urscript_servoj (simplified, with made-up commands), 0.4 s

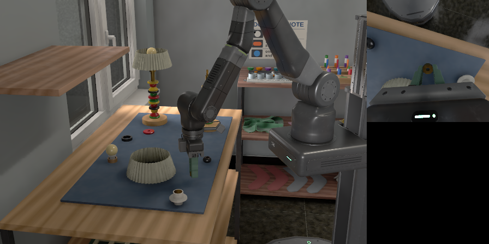R joints -17 48 98 0 34 21, 508 67 50, 0 0 -100, 8 100 0, 25. Torso joints 454. Base. Camera 838 1338 699, -22 -91 -34, -97 24 -2
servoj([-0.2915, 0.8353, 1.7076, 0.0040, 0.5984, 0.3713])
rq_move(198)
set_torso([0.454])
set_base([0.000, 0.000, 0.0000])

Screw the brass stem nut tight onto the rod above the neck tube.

servoj([-0.1158, 0.6864, 1.8070, 0.0019, 0.6490, -0.0127])
rq_move(211)
set_base([0.000, 0.000, 0.0001])
